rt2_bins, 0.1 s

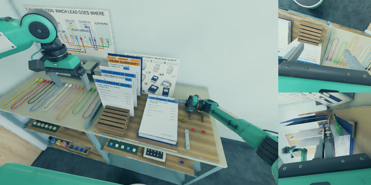R 692 -156 76, 9 100 -2, 3 -3 -100, 4. L 435 324 379, 0 0 -100, 0 100 0, 110. Base. Camera 136 13 679, 70 11 -70, 16 -99 0

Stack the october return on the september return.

0 128 127 128 126 127 128 207 128 128 128 128 128 128 0 128 128 128
